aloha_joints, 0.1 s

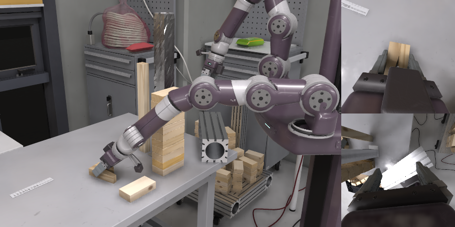R joints 35 -5 16 137 38 23 143, 314 -302 242, 32 7 -95, -49 -84 -23, 94. L joints -11 91 -11 54 70 16 -86, 722 4 27, 58 -37 -73, -54 -84 0, 56. Torso joints 686. Camera 518 1125 653, -4 -94 -35, -100 4 0
[-0.189, 1.588, -0.197, 0.935, 1.222, 0.277, -1.496, 0.60, 0.611, -0.085, 0.282, 2.396, 0.661, 0.398, 2.496, 1.00, 0.686]

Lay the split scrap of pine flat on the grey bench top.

[-0.190, 1.591, -0.199, 0.930, 1.206, 0.278, -1.479, 0.86, 0.611, -0.085, 0.282, 2.396, 0.661, 0.398, 2.495, 1.00, 0.686]
